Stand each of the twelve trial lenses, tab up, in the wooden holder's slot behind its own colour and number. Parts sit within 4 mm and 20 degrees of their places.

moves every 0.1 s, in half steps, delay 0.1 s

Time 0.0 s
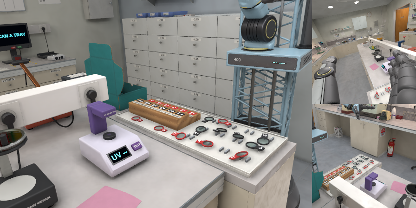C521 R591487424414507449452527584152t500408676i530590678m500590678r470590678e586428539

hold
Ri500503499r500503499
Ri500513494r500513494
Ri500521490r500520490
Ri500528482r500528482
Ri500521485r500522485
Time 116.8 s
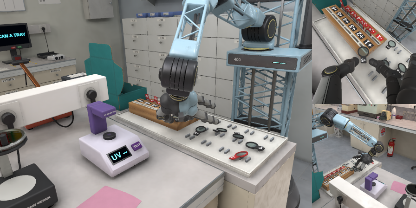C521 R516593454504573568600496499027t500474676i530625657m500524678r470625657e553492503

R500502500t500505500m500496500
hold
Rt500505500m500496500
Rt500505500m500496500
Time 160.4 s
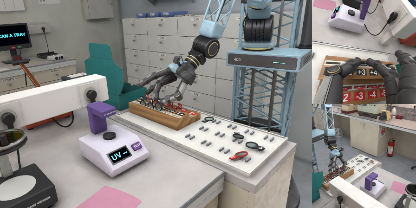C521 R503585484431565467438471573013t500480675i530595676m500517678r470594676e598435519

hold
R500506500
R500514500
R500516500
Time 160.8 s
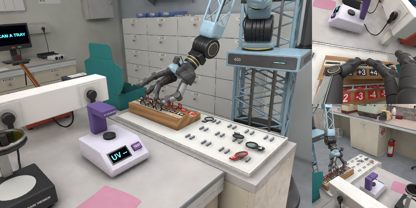C521 R503585484431565467438471573013t500480675i530595676m500517678r470594676e598435519

R500514500t500506498m500491497
R502508501t500502499m500497499
Rt500499500m500501500
hold
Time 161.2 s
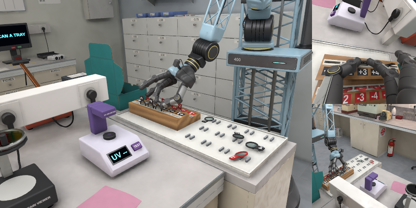C521 R503588484431565467438471573014t500480676i530595676m500518678r470594676e596437517

Rt500499500m500501500
Rt500499500
Rt500497500m500503500
Rt500496500
Rt500497500i500502499r500502499
Ri500515492m500502500r500515492
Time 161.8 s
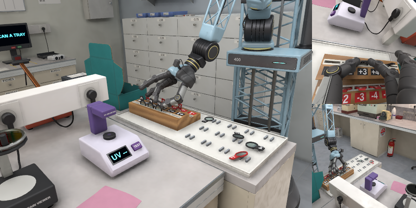C521 R503588484431565467438471573021t500476676i530595676m500521678r470594676e596437517

R500498500i500517491r500520489
R506486502i500516490r500518490
R514474501i500516489r500515490
R522476492509492502500i500513490r500512491
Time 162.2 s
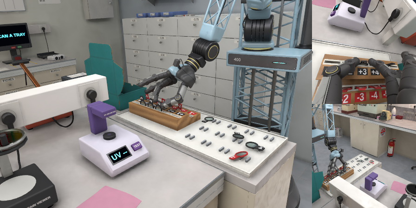C521 R503587484431565467438471573023t500475676i530610668m500522678r470612667e597436518

R525486482522484505500t500499500i500510492m500501500
R528496471537472509500t500496500m500504500r500505495
R535498466547462512500i500504496
R536500465554456513500r500502498
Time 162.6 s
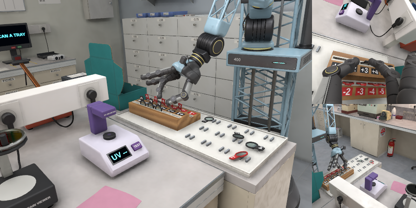C521 R508584481433567469431459560025t500475676i530621661m500523678r470623658e605434517

R536500465557452512500t500498500r500505496e577512462
R539502464557450512500r500505496e573514466
R539502464555450511500
R540504463553450507500
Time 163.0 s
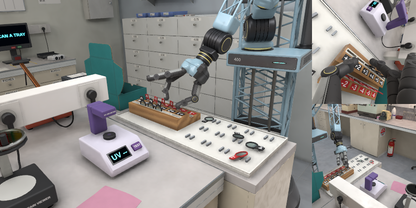C521 R516584474437573474423438513031t500471676i530621660m500526678r470624658e620436509

R539502462552448506500
R539504464552446506500
R539506464550444504500
R541506461549442503500
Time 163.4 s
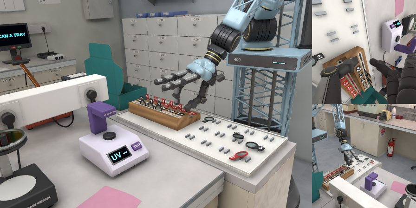C521 R524584467442579480431439460031t500471676i530621660m500526678r470623658e632439505

R539506462547442502500
R540506463546442501500
R541506461542440498500
R540506463541438497500
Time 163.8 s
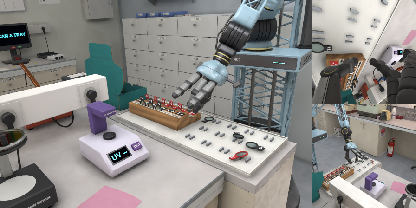C521 R534586458449585486464464414032t500471676i530621660m500526678r470623658e631437506

R539508464539438496500
R540508463538436494500
R540508463536436493500
R539508464535434492500
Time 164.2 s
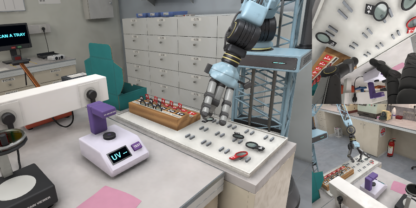C521 R542588450457590490508492401032t500471676i530621660m500526678r470623658e620435510

R540508463533434491500
R541508461529432490500
R540510463527432489500
R539510464526430487500
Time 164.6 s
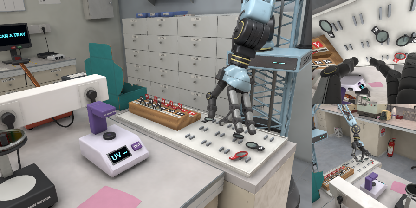C521 R550589443466594493548511413032t500471676i530621660m500526678r470623658e610435513

R539510464524430486500
R539510464520430485500
R538512466518430484500
R538512466515428484500
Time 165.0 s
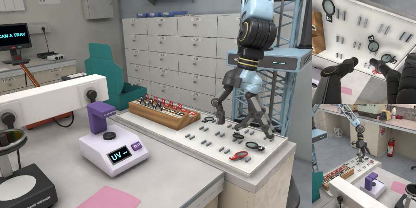C521 R558591436477597496585518451032t500471676i530621660m500526678r470623658e597439514

R535514466514428483500
R533514468511430483500e441536496
R531514471508434483500e445538495
R527512476506442487500
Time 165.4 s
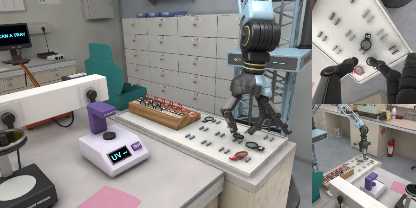C521 R565593429490600499600510502032t500471676i530621660m500526678r470623658e583446514

R519512482503454490500
R513512487502470491500
R512510492499482494500
R507506495
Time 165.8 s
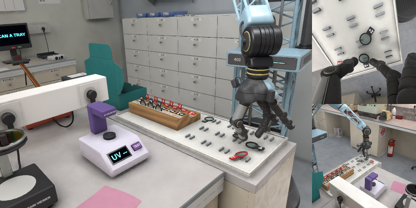C521 R570596424499600500593501536032t500471676i530621660m500526678r470623658e575452513

hold
R500500500
hold
hold
R500508500
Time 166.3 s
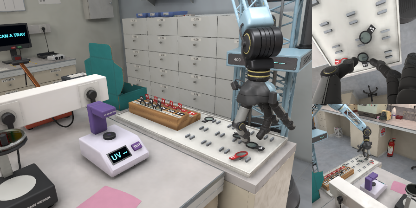C521 R571597424500600500592500539032t500471676i530621660m500526678r470623658e574453513

R498516499
R498518499
R498512499
R500506500
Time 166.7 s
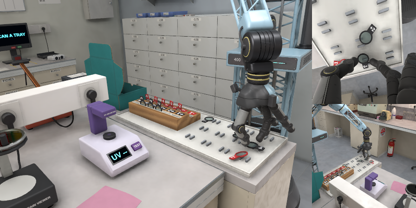C521 R571599424500600500592500539032t500471676i530621660m500526678r470623658e574455511

R500504500
hold
Rt500503500i500504497m500496500
Rt500505500m500494500
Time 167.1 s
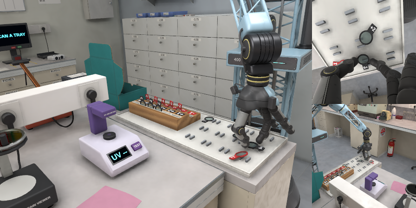C521 R571600423500600500592500539032t500471676i530621660m500526678r470623658e574455511

hold
Rt500505500m500494500
Rt500505500m500499499
Rt500505500
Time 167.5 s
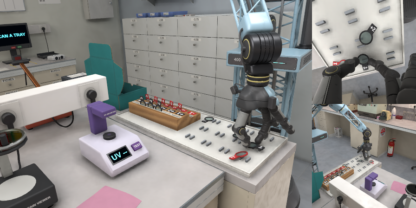C521 R571600424500600500592500539022t500476676i530624657m500521679r470623658e574455511

Rt500505500
Rt500505500
Rt500505500
Rt500501499m500498499
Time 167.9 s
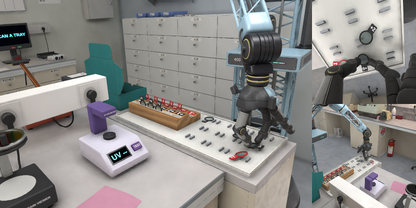C521 R570600424500600500592500539017t500481676i530625657m500521678r470623658e574455511

Rt500504498i500496503m500492498r500499501
Rt500507497i500493506m500486496r500495504
Rt500508497i500493506m500486496r500491507
Ri500492506r500491507
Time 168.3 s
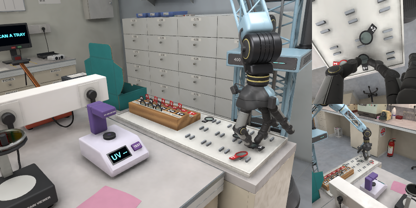C521 R571600424500600500592500539014t500482676i530621660m500519677r470622660e574455511

Ri500492506m500488495r500492506
Ri500492506r500492505
Ri500492505r500492505
Ri500492505r500492505
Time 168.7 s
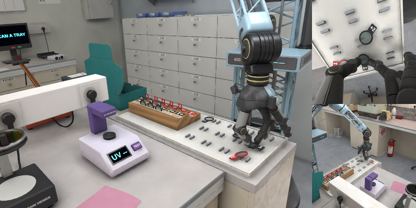C521 R571600424500600500592500539014t500481676i530612667m500519677r470611667e574455511

Ri500492505r500492505
Ri500492505r500492505
hold
R500496500t500507497m500490496
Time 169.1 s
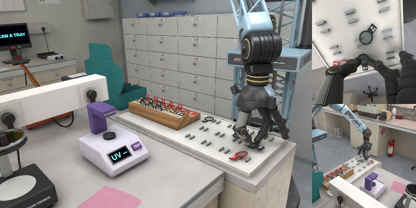C521 R571600424500600500592500539014t500481676i530602673m500519677r470601674e574455511

R500488500t500506497m500491497r500499500
R488478508500502500500t500506498m500492498
R468472523500510500500t500505498m500493498
R441470542501520498500m500494498r500498501
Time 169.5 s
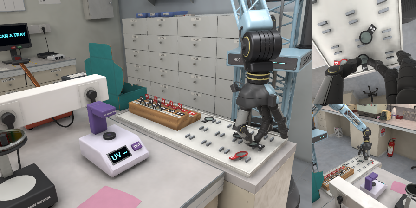C521 R570598424500600500592500538014t500482675i530599675m500519677r470598675e574454512

R417470559501530498500r500497501
R402474570500536500500t500504499i500500499
R397476574500538500500i500501499r500499500
R397480574501540498500i500501499m500495498r500501499
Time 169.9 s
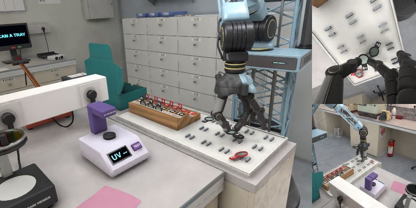C521 R554592435500600500598500519014t500482675i530599675m500519678r470596676e570448522

R397484574501540498500i500499500r500502499
R400486573502540501500r500502499
R401488572502538501500i500499500r500502499
R411492562502534501500
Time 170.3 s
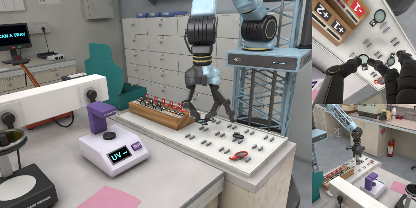C521 R533588451500600500600500491014t500482676i530598675m500519678r470597675e565444533

R425498552500530500500
R449500538500524500500
R467504525502516501500
R482506513
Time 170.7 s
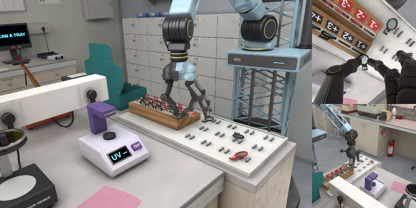C521 R518587462501600500595499469014t500482676i530598674m500519678r470598674e562444539

hold
Ri500501500r500501500
R500500500
R500500500500502500500
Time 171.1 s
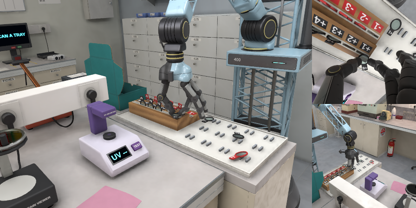C521 R515588464500600500594500466014t500482676i530599674m500519678r470599674e561444540

hold
hold
hold
hold
R503504500503494500500
